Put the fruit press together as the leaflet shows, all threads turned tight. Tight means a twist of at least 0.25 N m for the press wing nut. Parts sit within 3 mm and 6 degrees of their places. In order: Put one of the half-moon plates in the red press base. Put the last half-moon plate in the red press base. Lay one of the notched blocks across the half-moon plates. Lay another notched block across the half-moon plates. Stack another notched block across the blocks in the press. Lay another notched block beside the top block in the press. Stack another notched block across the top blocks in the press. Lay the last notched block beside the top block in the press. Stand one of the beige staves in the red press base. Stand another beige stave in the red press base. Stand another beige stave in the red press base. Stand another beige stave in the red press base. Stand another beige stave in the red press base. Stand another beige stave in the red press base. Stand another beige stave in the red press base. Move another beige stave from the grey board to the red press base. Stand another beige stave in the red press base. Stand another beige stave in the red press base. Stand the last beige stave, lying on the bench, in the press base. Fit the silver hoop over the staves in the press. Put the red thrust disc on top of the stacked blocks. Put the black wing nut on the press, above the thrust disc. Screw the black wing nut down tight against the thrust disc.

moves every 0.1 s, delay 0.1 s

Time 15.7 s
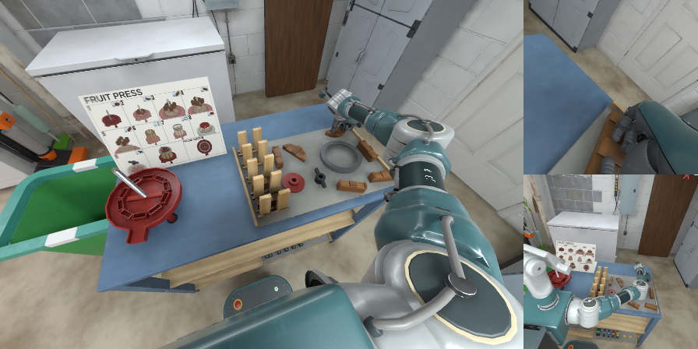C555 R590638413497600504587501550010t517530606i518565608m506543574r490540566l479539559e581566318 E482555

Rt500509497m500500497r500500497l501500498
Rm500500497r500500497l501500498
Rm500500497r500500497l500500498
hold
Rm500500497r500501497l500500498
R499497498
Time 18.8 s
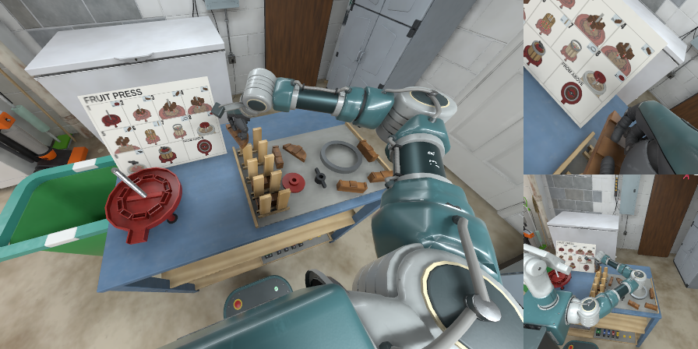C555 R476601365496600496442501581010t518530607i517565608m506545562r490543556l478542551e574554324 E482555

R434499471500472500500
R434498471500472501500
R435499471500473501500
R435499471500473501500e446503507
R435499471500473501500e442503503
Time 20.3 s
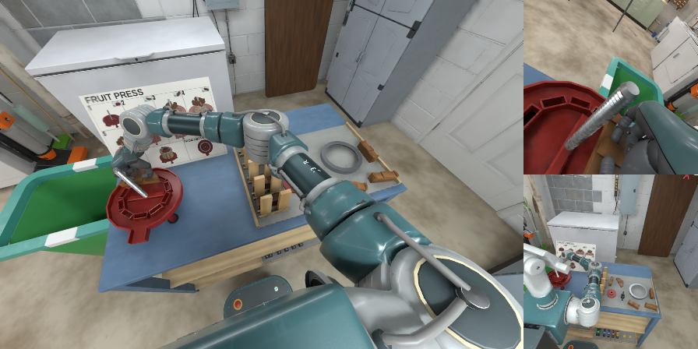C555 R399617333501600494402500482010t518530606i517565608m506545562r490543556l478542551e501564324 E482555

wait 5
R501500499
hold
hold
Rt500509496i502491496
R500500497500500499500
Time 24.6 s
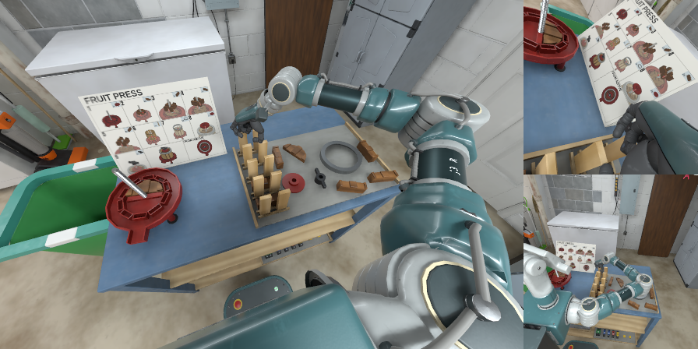C555 R491602363498600494410501544022t517521606i517572608m506544574r490540566l479539560e586553317 E482555

R567505524501514499500
R565508524501513500500
R560518522500512500500
R552531519500511500500
R537543513500508499500e507506491
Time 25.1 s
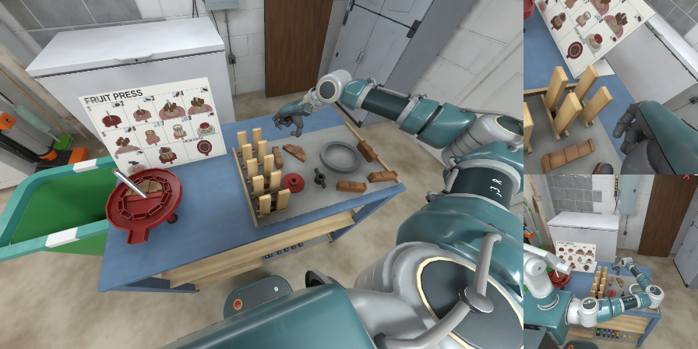C555 R525607375496600495423500564022t517521606i517572608m506544574r490540566l479539560e600554303 E482555

R524548508501505499500e501508498
R511544503e498510501
R504536500e497510502
R500520499500501500500
hold
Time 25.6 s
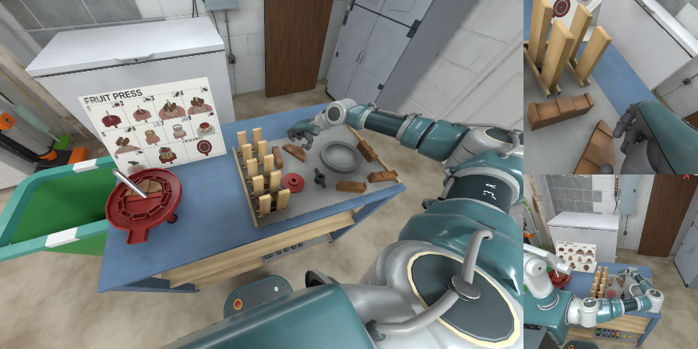C555 R537628380496600496428500570022t517521606i517572608m506544574r490540566l479539560e601558301 E482555

hold
hold
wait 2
R498499499
hold
hold
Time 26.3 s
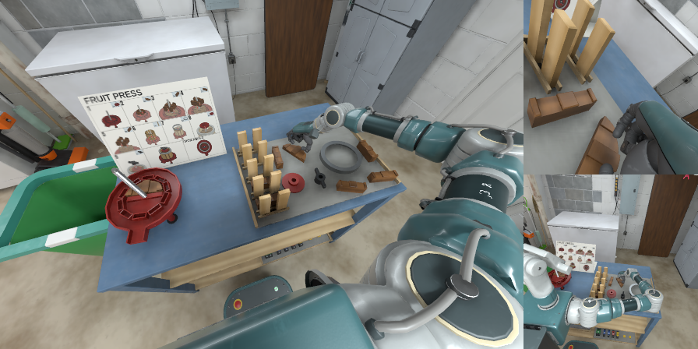C555 R537630380496600495429501570022t517521606i517572608m506544574r490540566l479539560e601558301 E482555

hold
R498507499501500500500
R498515500
R498520500
R499517499
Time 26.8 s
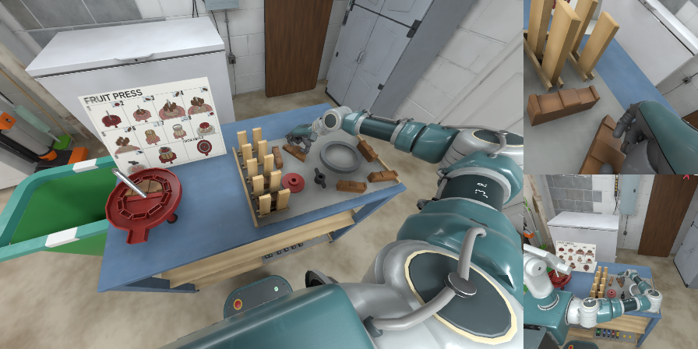C555 R536634380496600496429500570022t517521606i517572608m506544574r490540566l479539560e600559302 E482555

R499510498
hold
hold
Rt500502501i500497500
Rt500505501i500495500
hold
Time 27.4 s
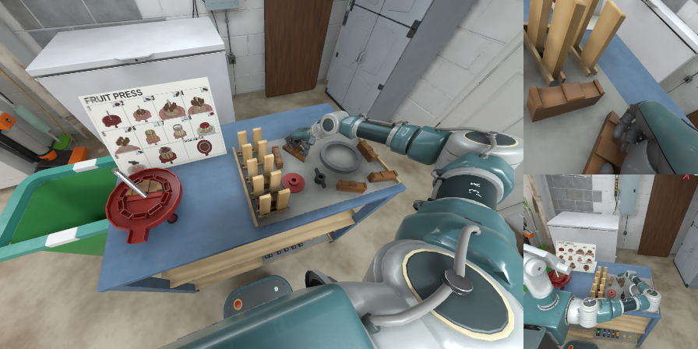C554 R536637381496600496429500570020t517522606i517571608m506544574r490540566l479539560e599561303 E482555

Rt500504500i501495500
Ri500495500
Rt500502500i500495500
Rt500502500i500495500
Rt500503500i500497500
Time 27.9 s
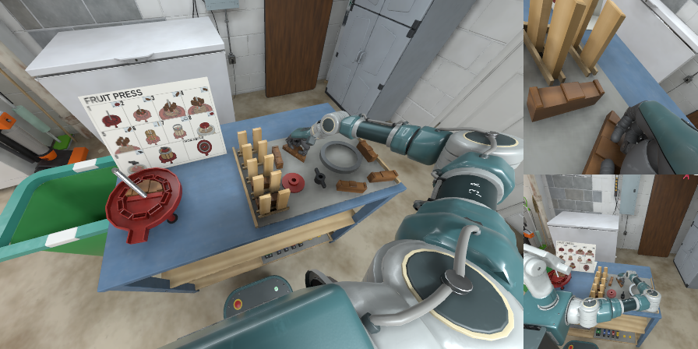C555 R536637380496600496429500570012t517527607i517564608m506544574r490540566l479539560e599561303 E482555

Rt500504500i500500499
Rt500501499i500498499
Rt500504498i501494498m500500498r500500498l500500498
R499501498t501506497i502491496m500500497r500500497
Rt501507497i502491496m500500497l501500497
Rt501508497i502490496m500500497r500500497
Rm500500497r500500497l501500498
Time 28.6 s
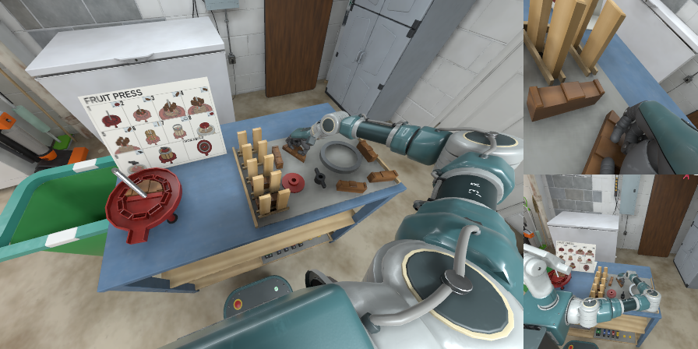C555 R536638380496600496429500570010t518529606i518564608m506544571r490540563l479539557e599561303 E482555

Rm500500497r500500497l500500498
Rm500500497r500500497l500500498
R499500498
R499492498m500500497r500501497l500501498
R499482498
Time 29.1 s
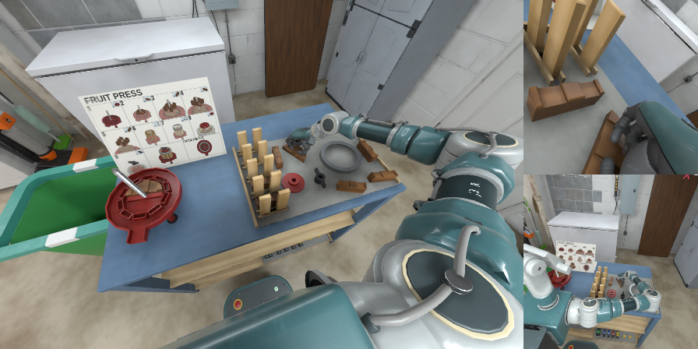C555 R536637380496600496429500570010t518529607i518564608m506544567r490540559l479540554e599561303 E482555

R500469499m500500497l500501498
R500461498m500501498r499501498l500501498
R499454499
R499449499
R498447499m500501499r500502499e504484497
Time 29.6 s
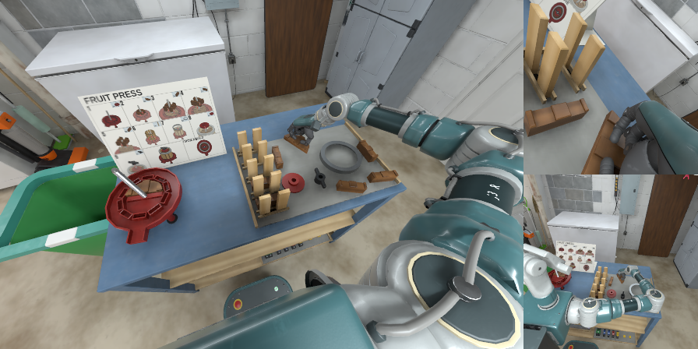C555 R536620380496600496429500570010t518528607i518563608m506545563r490541556l478541551e602557300 E482555

R499449499
R499457499
R499467499
R499481498
hold
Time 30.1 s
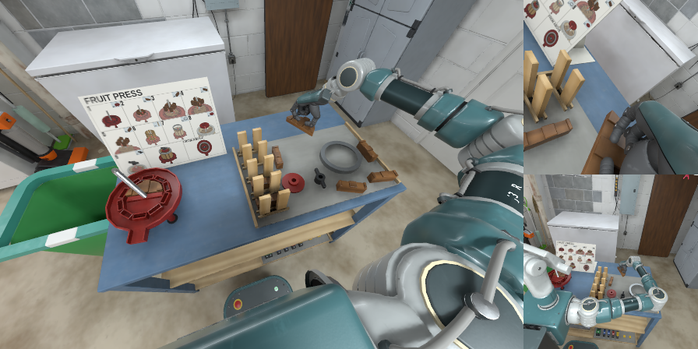C555 R536599380496600496429500570011t518528607i518563608m506545562r490543556l478541551e603551299 E482555

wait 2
R499499499
hold
B497505500
B492515501
B487527501
B482537502
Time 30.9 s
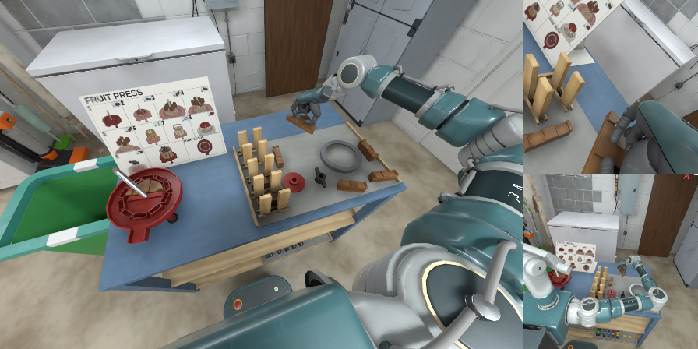C555 R536599380496600496429500570011t518528607i518563608m506545562r490543556l478541551e602551298 E482555

B477546502
B473553502
B470559502
B469561502
B469562503
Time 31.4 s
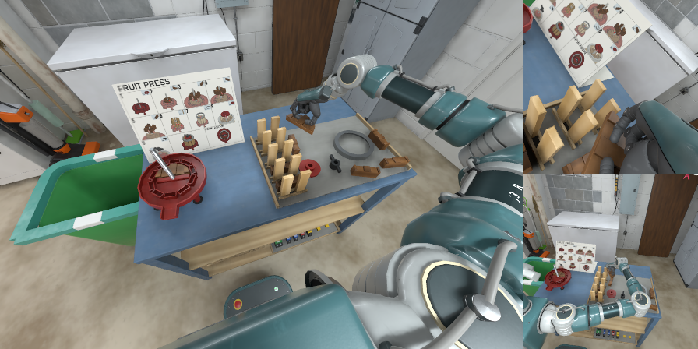C555 R536598380496600496429500570011t518528607i518563608m506545562r490543556l478541551e603551299 E482555

B470561503
B471558503
B473552502
B477545501
B482536501
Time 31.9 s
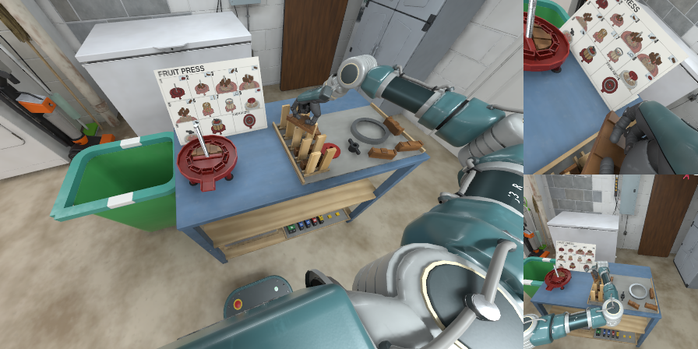C554 R536598380496600496429500570011t518528607i518563608m506545562r490543556l478541551e604551300 E482555

B487526501
B492515501
hold
hold
hold
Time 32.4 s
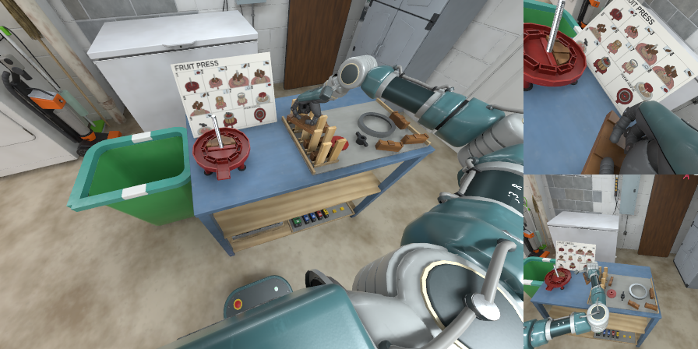C554 R537598381496600496429500570011t518528607i518563608m506545562r490543556l478541551e604551300 E482555

hold
hold
hold
hold
hold
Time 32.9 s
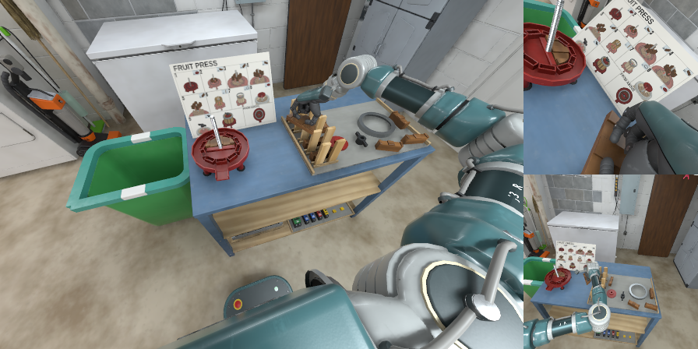C555 R536598380496600496429500570011t518528607i518563608m506545562r490543556l478541551e603551299 E482555

R492496497500506500500
R484493495500513500500
R473496493501521500500
R466503492500527499500
R461507491500531499500
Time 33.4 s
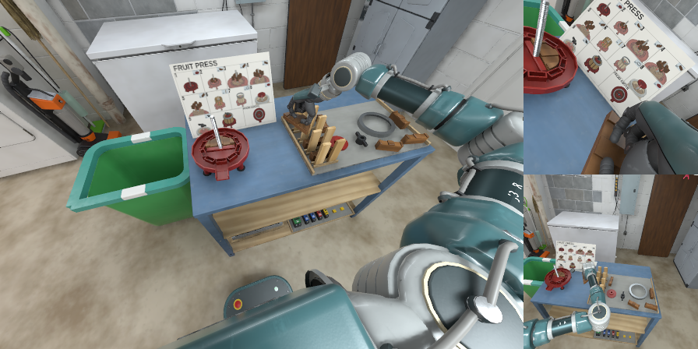C555 R530597379495600497441500581011t518528607i518563608m506545562r490543556l478541551e602550300 E482555

R460507491501532500500
R460507490501533500500
R460507490501533500500
R460507491500533500500e456503534
R460507491500533500500e449501534
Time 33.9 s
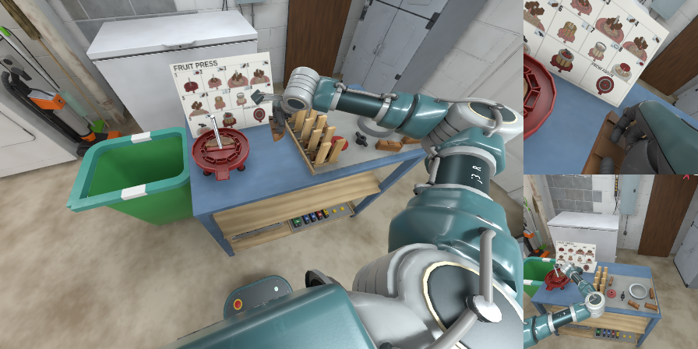C555 R511601375495600500493500600011t518528607i519563608m506545562r490543556l478541551e590552313 E482555

R460507491500533499500
R460508490500533499500
R460507490500533500500
R460507490501532500500e435507518
R460507490500532499500e435498513
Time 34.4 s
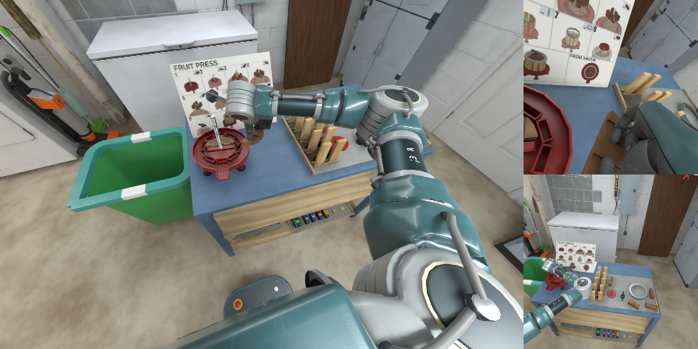C555 R491605371495600502549500587011t518528607i519563608m506545562r490543556l478541551e562555329 E482555

R461508490500532499500e432486509
R461507491500533500500
R461507491501533500500e433485498
R462509491500532500500
R464509492501529500500
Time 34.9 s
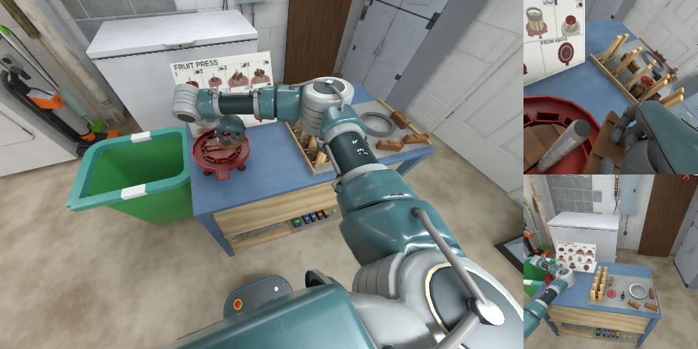C555 R471610367498600504589500546011t518528607i519563608m506545562r490543556l478541551e528551332 E482555

R474519493500521500500e453498488
R485521496501512500500e468494491
R495513499501506500500e484501494
hold
R500499499
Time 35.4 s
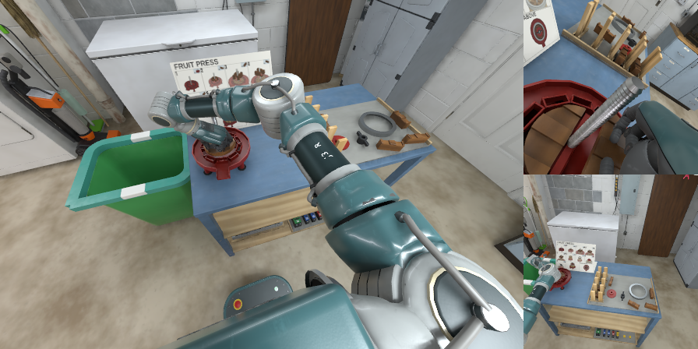C555 R460617365500600505599499515011t518528607i519563608m506545562r490543556l478541551e509550328 E482555

hold
hold
hold
R499504505504499503500
R499509511506498505500
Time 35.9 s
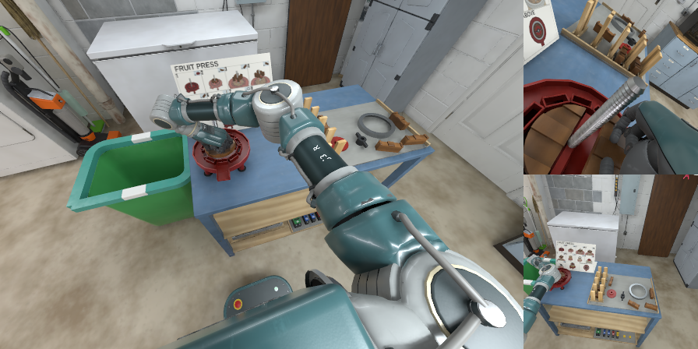C555 R460619365499600505599500515011t518528607i519563608m506545562r490543556l478541551e508552328 E482555

R500513509505499504500
R500514503
R500516499501500501500
R499516498
R500510498
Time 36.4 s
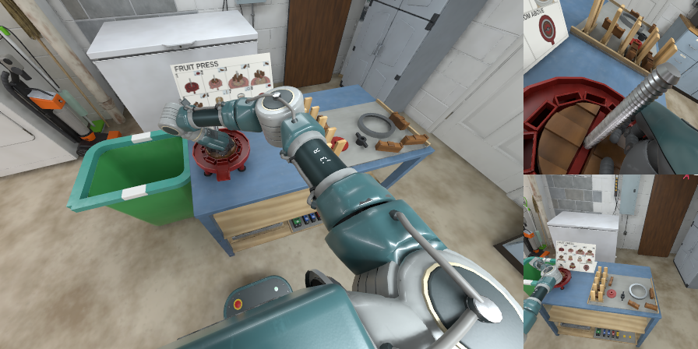C555 R460626369494599511599504516011t518528607i519563608m506545562r490543556l478541551e510555328 E482555

hold
R500502499
hold
Rt500506497i500493497
R499500499t500502499i500497499
R499499498t500499500i500501500
Rt500498500
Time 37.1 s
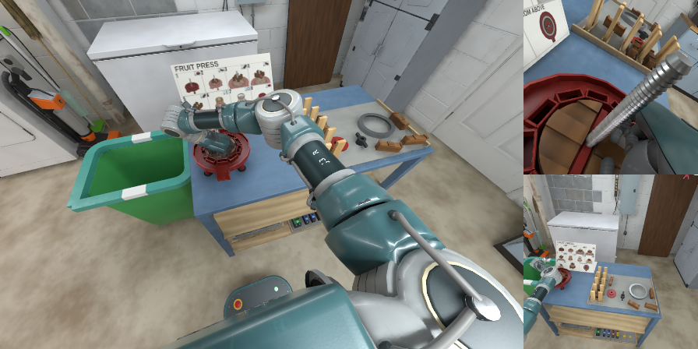C555 R459627369494599511599504516011t518529607i518564608m506545562r490543556l478541551e509557328 E482555

R500497498t500497500i500502500
R500486499t500497500i500503500
R500474499t499495500i499507500m500499502r500499501l500499501e501485502
R499460499t499497500m500498506r500499502l501498503e502476502
R499452498m500498507r500498506l501498505e503473501
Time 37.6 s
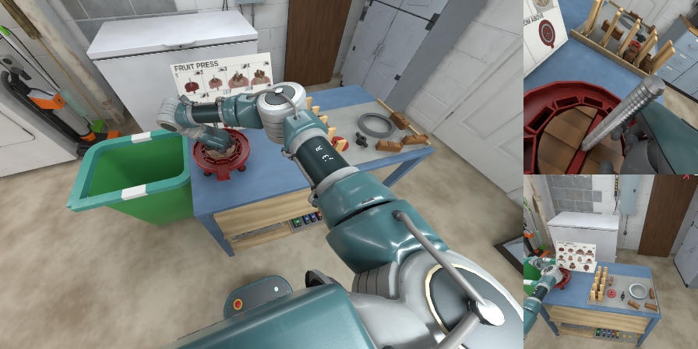C555 R460620369494599511599504516019t517523607i518569608m506545564r490542556l478541551e510553328 E482555

R499445498m500499507r500499504e503471500
R500445499i500500499m500500506r500497504e499467498
R500444499r500498503l500500502e497458494
R500446499r500499503e494453490
R500455498m500500501r500500502l500500502e494460489
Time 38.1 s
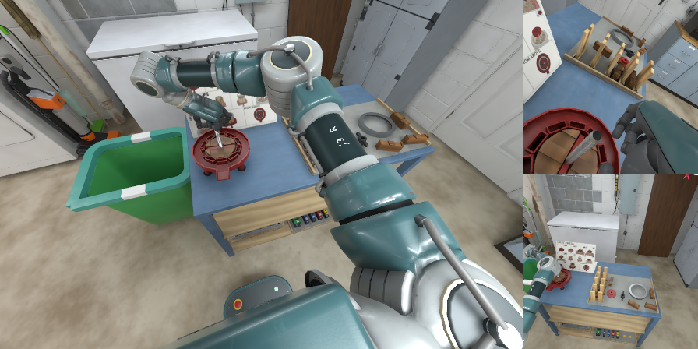C555 R459592369494599511599504516020t517523607i517571608m506543573r490539563l479539557e512535328 E482555

R499467498r500500502l500500502e493475492
R499483499r500501502
hold
R500499499
hold
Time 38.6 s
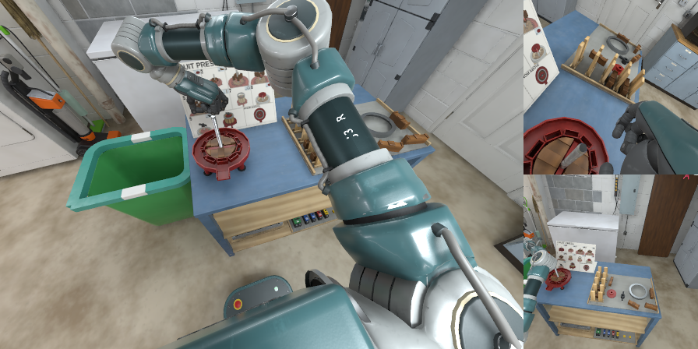C555 R459581369494599511599504517020t517523607i517571607m506543574r490540566l478539559e511523325 E482555

hold
hold
R500500498
R500501498
hold
hold
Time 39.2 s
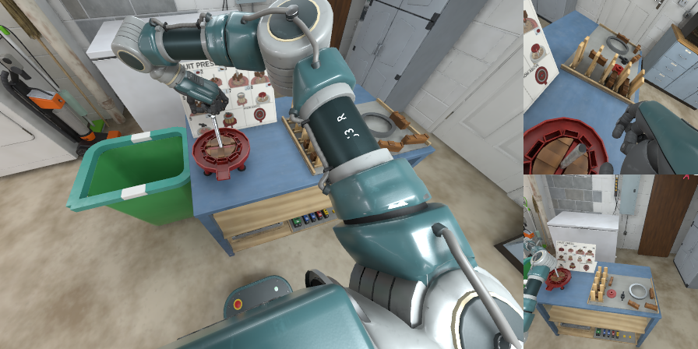C555 R460581369494599511599504517020t517523607i517571607m506543574r490540566l478539559e511523325 E482555

hold
Rt500500501i499501502m500500501
Rt501495508i499508511m499501512
Rt502482516i501521517m499515535
Rt499471515i505529513m499537546
Rt500472507i505522505m501557536
Rt498482500i504509500m501543516
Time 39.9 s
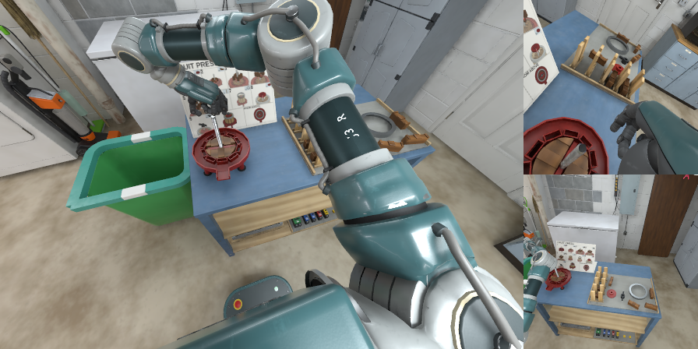C555 R460581369494599511599504517054t518506623i518594625m505556609r490540566l478539559e511523325 E482555

Rt498492499i503504499m501527502
Rm501512500
hold
Ri501501500m500503500
hold
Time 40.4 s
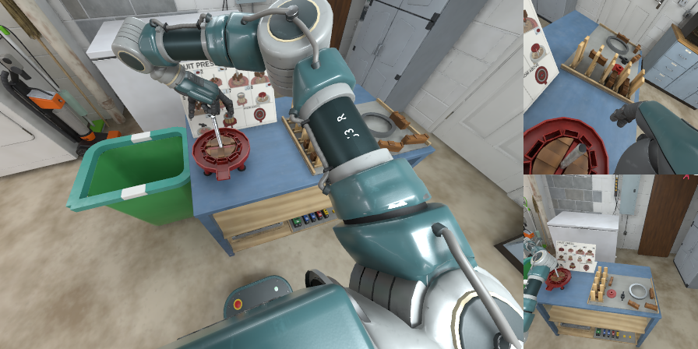C555 R460581369494599511599504517096t515488623i523606624m507606626r490540566l478539559e511523325 E482555

B503498498
B510492491
B520483480
B530474470
B538467463
B544462458
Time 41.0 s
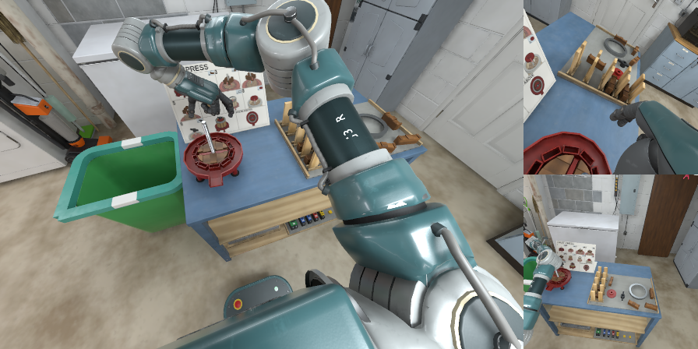C554 R460581370494599511599504517096t515488623i524606624m506607625r490540566l478539559e512524326 E482555

B546460456
R501498497500500500500 B544462456
R500498497 B539466461
R499498496 B533471467
B524479476
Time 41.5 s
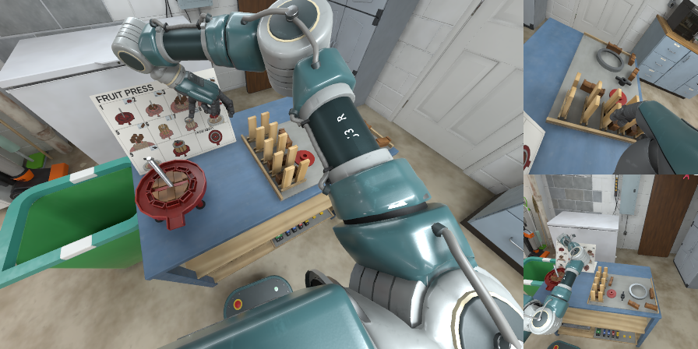C555 R460581368494599511599504516096t515488623i524606624m506607625r490540566l478539559e511523324 E482555

B514488486
hold
hold
hold
hold
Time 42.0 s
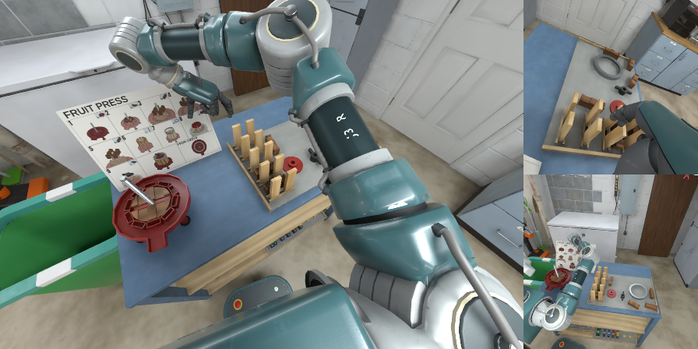C555 R459581368494599511599504517096t515488623i524606624m506607625r490540566l478539559e511523324 E482555

hold
hold
hold
hold
R505496498500494500500t500502501i500494501m500498500
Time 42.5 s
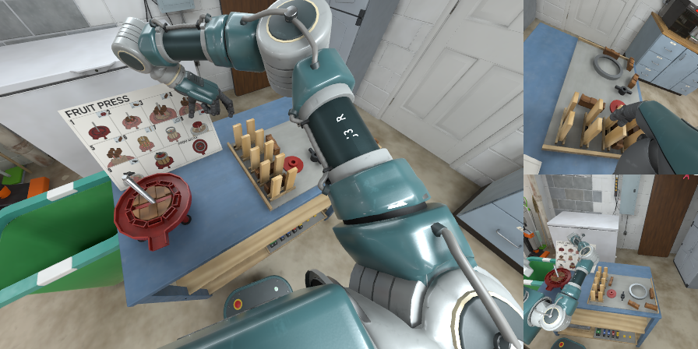C555 R460581369494599511599504516096t515488623i524606624m506607625r490540566l478539559e511524325 E482555

R512495499501486500500t500508501i500488501m500492500
R520499499502478500500t500512501i500485501m500488500
R526505499502472500500t500514501i500487500m500488500
R529508499501469501500i500488500m500488500
R529509499501467501500i500488500m500488500e556495502
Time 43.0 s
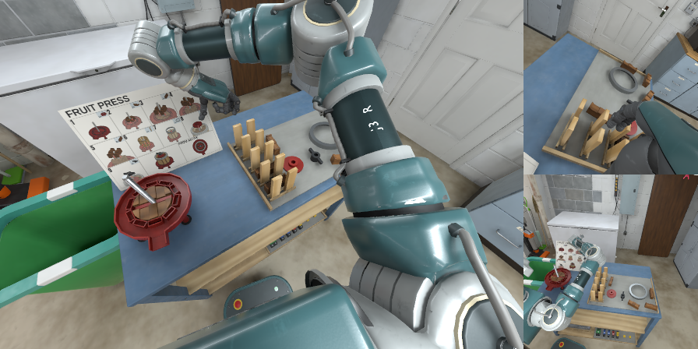C555 R467581369491599511590503543079t515499626i524590625m506595625r490540566l478539559e525520327 E482555

R528510499501467501500t500503498i500488500m500488500e556497498
R528509499501467501500t500508499i500495500m500488500
R528509499501467501500t500511500i500495500m500489500
R529509499501467501500t500512500i500497500m500495500
R528510499501467502500t500501500i500499500m500499500e559515486
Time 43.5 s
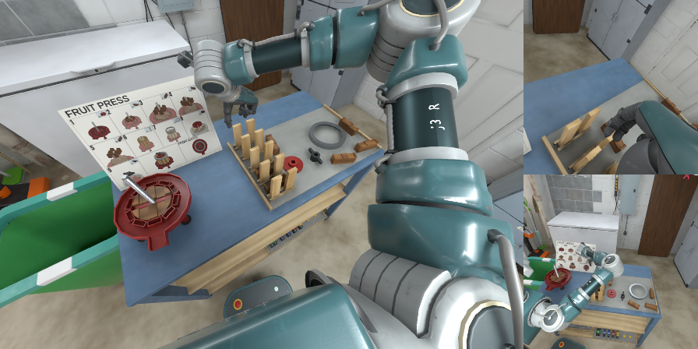C555 R481586369484599506551503586050t515511624i524576625m506576625r490540566l478539559e555519325 E482555

R528509499500467502500t500505499i500495499m500497499r500500499e557516482
R528509499500467502500t500503500i500499500m500498500r499500500e555518478
R528509500500468502500t500505500r500500501e552521476
R528510500500467502500t500502500i500500501m500499500r500500501e544521476
R528510500500467502500t500508499i499496500m500496499r500500498l501500499e538519476
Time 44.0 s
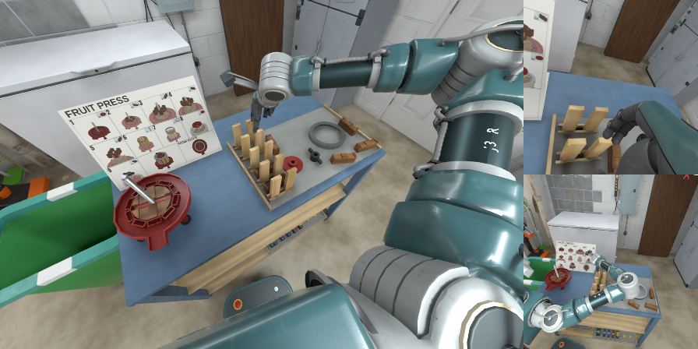C555 R495591369480598496495503600039t515519624i524572625m506573625r490540566l478539559e582528316 E482555

R527510499499467502500t500501500i500501500m500501500r500500499l501500501
R526508499499468502500i500502500r500500501
R526508500499468502500m500502501r500500501l500500501
R526509500499468502500e512521492
R526509500499468502500e506520497
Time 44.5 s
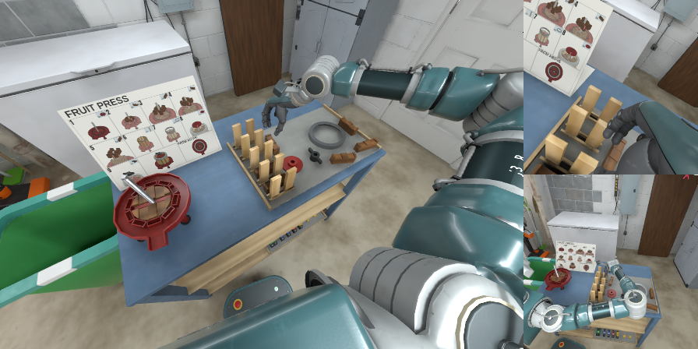C555 R509595369483597484442503581037t515521624i524573626m506573625r490540566l479539560e596537306 E482555

R526509499499467502500
R526508499499466502500
R526508499499466502500
R526509499498466501500
R526509499498466500500
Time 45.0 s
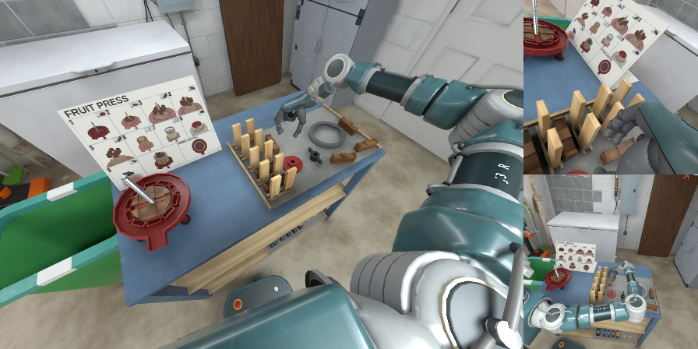C555 R524600369492596475407501537037t515521624i524573626m506573626r490540566l479539560e596545307 E482555

R526509499498466500500e478505519
R526509498498466500500e475504521
R526509498498466500500e474504519
R526509498498467499500e473505519
R527508498498467499500e472504519
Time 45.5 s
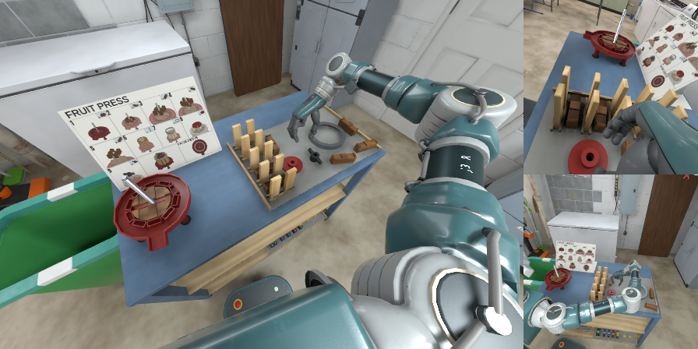C555 R538606368507596471402500478037t515521624i524573626m506573626r490540566l479539560e586548316 E482555

R527509498498466498500e472503517
R527509498498466498500e474502515
R526509498499466497500
R527508498499466497500
R527509497499466497500
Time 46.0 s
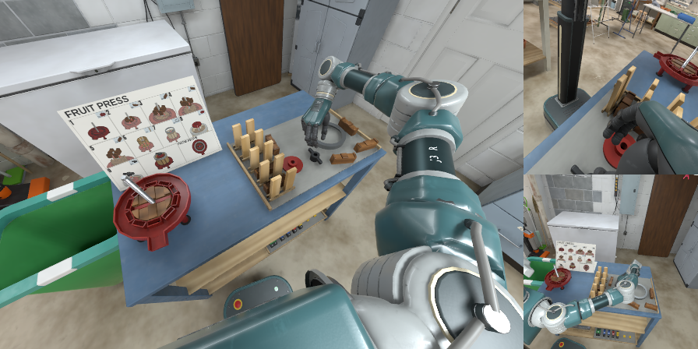C555 R553610368523595477431500428037t515521624i524573626m506573626r490540566l479539560e575549323 E482555

R528509497499466497500
R528509497500466497500
R527510497500467497500e506496498
R526512497500469498500e507495495
R520517497499475498500
